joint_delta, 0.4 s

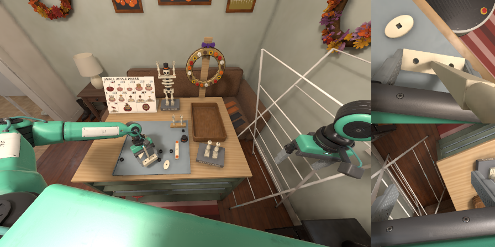R joints -23 123 19 136 107 -64 54, 389 -323 345, 0 0 -100, 0 100 0, 110. L joints 69 62 -102 107 -79 62 -94, 421 281 81, -30 -36 -88, -77 64 1, 83. Torso joints 730. Base. Head 11 47. Camera 133 15 747, 67 13 -73, 19 -98 0

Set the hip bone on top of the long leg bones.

L500486516547455418737488 B500500500 E500500
